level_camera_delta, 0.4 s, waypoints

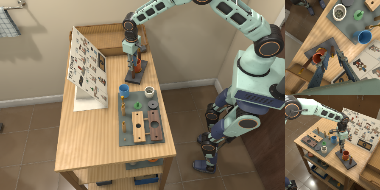R -56 838 872, 0 100 0, -47 0 -88, 31. Base. Camera 969, 0 79 61, 100 0 0

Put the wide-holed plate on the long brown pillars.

R508453478500507500500
